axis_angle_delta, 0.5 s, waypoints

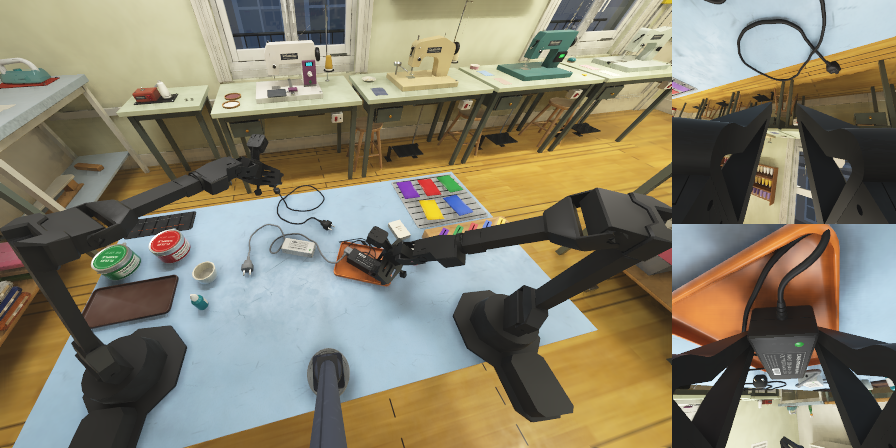R 269 -171 28, 32 41 -85, -77 63 2, 48. L 556 133 179, 61 -34 -72, 42 91 -8, 22. Camera -83 -9 665, 65 -7 -76, -11 -99 0

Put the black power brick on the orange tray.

right position: 0.0 0.0 0.0; gripper: 4.3
left position: 3.8 -2.0 -9.8; rotation: 0.09 0.11 0.99 34.0; gripper: 2.2
